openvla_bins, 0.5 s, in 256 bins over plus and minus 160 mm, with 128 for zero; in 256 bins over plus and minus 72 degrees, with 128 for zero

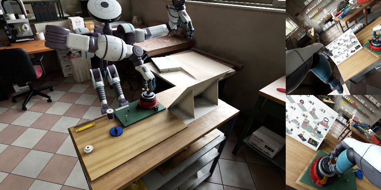R 35 -40 1113, 2 83 56, 55 46 -69, 18, tips 21 38 153, 34 77 154, 9 76 155. L 305 -465 1264, 0 83 56, -49 -49 72, 119, tips 21 14 152, 30 -130 154, 6 -130 154. Base. Camera 746, 0 -83 -56

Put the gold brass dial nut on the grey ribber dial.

128 128 128 129 213 185 7 128 128 128 128 128 128 128 128 128 128 128 128 128 128 128 255 128 128 128 128 128 128 128 128 128 128 128 128
